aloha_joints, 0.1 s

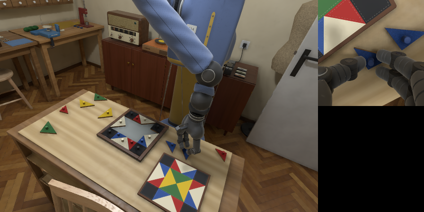R joints 107 -1 -125 92 -54 16 -44, 735 150 54, 0 0 -100, -69 -72 0, 16, tips 0 -20 177, 15 18 178, -15 19 178. Torso joints 687. Base. Camera 1279 177 663, -76 -25 -60, -38 92 9
[1.874, -0.009, -2.184, 1.606, -0.949, 0.281, -0.767, 0.10, 0.000, -0.020, 0.177, 0.015, 0.018, 0.178, -0.015, 0.019, 0.178, 0.687, 0.000, 0.000, 0.000]

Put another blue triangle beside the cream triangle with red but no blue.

[1.861, -0.010, -2.189, 1.603, -0.943, 0.268, -0.768, 0.07, 0.000, -0.015, 0.177, 0.015, 0.014, 0.178, -0.015, 0.016, 0.178, 0.687, 0.000, 0.000, -0.001]
